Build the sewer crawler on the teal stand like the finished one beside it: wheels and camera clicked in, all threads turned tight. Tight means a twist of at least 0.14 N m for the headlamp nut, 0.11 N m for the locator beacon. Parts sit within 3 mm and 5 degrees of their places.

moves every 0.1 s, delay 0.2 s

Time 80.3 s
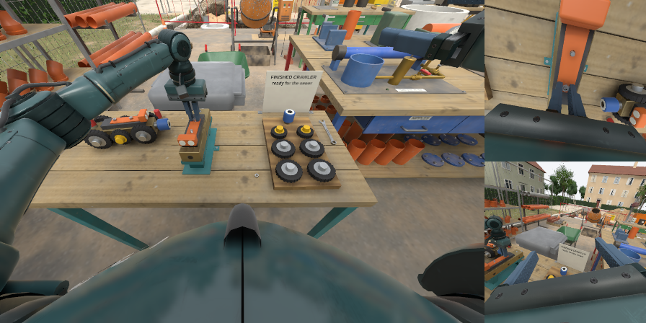C550 R567510334463506593586464536110e631557248 L457584369501600501403501524012e415541307 E500550

L498501498499558501500
L497501498499558501500e499495500
L497501499499558502500
L497501499500557502500
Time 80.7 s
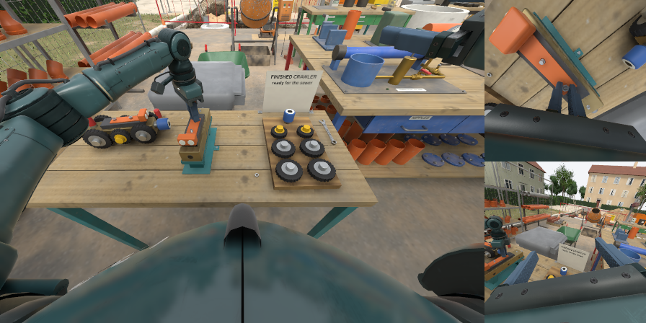C550 R567510334463506593586464536110e631557248 L457584369501600500457500590012e415540307 E500550

L497501499500557501500
L497501499500558501500
L497501500500558501500e499497500
L497501500500558501500
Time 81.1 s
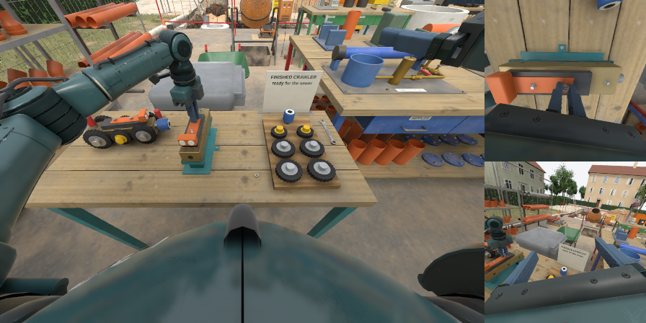C550 R567510334463506593586464536110e631557248 L457585368501600500541499591012e414540307 E500550

L497501500500557501500
L497501501500557501500
L497501501500558501500e500495501
L498501501500558501500
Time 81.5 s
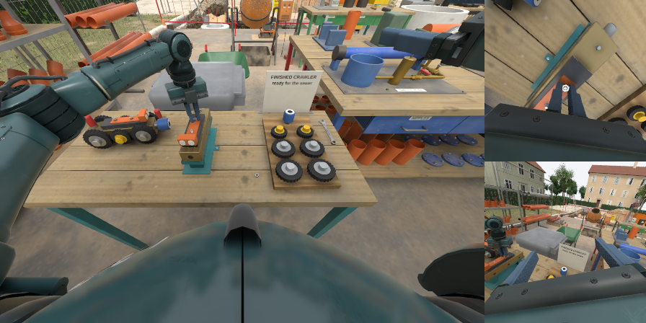C550 R567510334463506593586464536110e631557248 L457585368501600500596499528012e414539307 E500550

L498501501500553501510
L498501501500534501509
hold
hold
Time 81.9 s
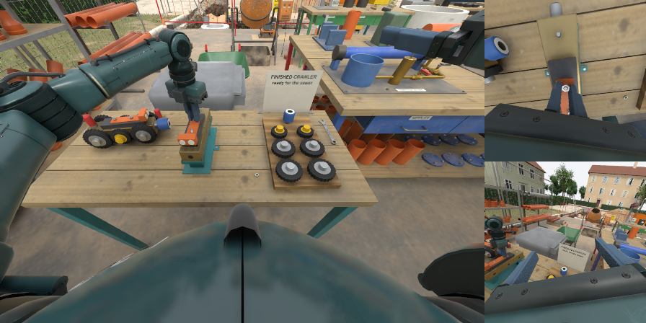C550 R567510334463506593586464536110e631556248 L456585368500600500590500456021e414538307 E500550

hold
L500499500500500500500
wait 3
L500500500500476500500
L500501500500451500500
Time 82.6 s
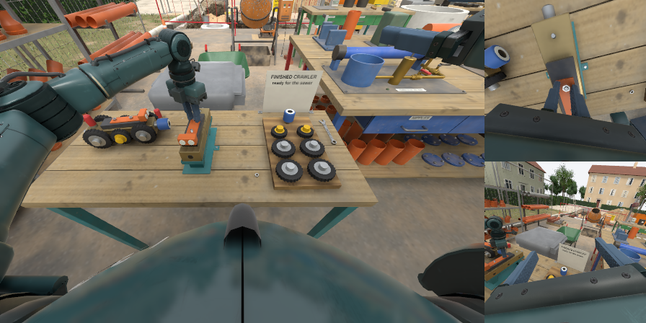C550 R567510334463506593586464536110e631556248 L456584368500600500590500456021e414538307 E500550

L500501500501442500500e500499501
L500500500501442500500
L500499500500442500500
L500500500500442500500
